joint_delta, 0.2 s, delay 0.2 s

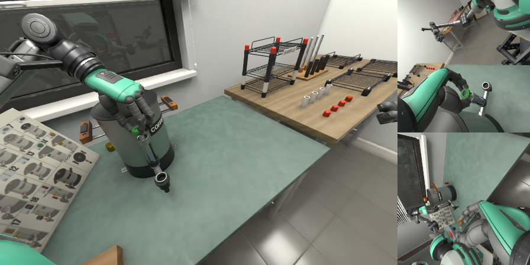R joints 68 49 -21 83 -51 103 -99, 498 -203 1046, -54 83 15, 41 42 -81, 30, tips 15 24 124, 23 69 126, 6 69 125, -10 40 66, -21 39 60. L joints 59 80 -16 112 127 -93 -47, 410 284 985, -1 -6 -100, -10 99 -5, 21, tips 15 -29 124, 24 -64 125, 6 -66 125, -10 -43 56, -22 -41 51. Torso joints 136. Base. Head 20 24. Camera 207 31 1180, 71 31 -63, 33 -94 -9

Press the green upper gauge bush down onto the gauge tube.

R501500500500500500500500t500499500i500500500m500500500r500500500l500500500 L482510501503503517485486t502480493i498509497m500510496r499500500l500500500 B500500500 E500500
